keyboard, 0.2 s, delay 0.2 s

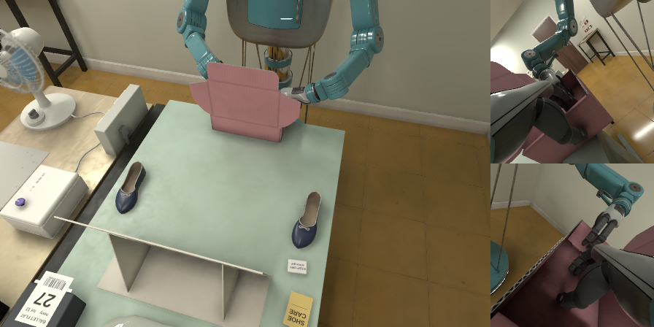R -19 832 914, 3 100 4, 96 -1 -28, 49, tips 15 15 124, 21 79 125, 4 79 125. L 110 804 887, -28 96 8, 92 29 -27, 48, tips 15 -17 125, 21 -79 125, 4 -80 125. Base. Camera 850, -2 78 63, 100 3 0

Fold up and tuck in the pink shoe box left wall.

R> x1 L> d1 f1 k1 l1 x11 thumb 0 -2 -1 index 0 1 0
